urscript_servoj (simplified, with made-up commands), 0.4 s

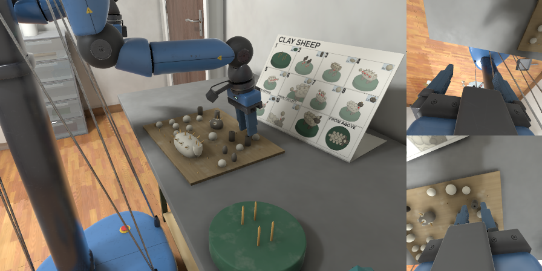R joints 6 -2 90 2 -79 -12, 461 -249 67, 18 1 -98, 9 -100 0, 30. L joints 0 -40 142 0 -106 0, 177 216 201, -7 0 -100, 0 -100 0, 94. Torso joints 831. Base. Camera 59 -916 454, 32 82 -47, 92 -38 -4
right: servoj([0.1059, -0.0273, 1.5729, 0.0341, -1.3723, -0.2016])
right: rq_move(172)
left: servoj([-0.0042, -0.7019, 2.4810, -0.0034, -1.8502, 0.0052])
left: rq_move(0)
set_torso([0.831])
set_base([0.000, 0.000, 0.0000])

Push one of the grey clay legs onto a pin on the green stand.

right: servoj([0.1051, -0.0147, 1.4899, 0.0360, -1.3027, -0.2119])
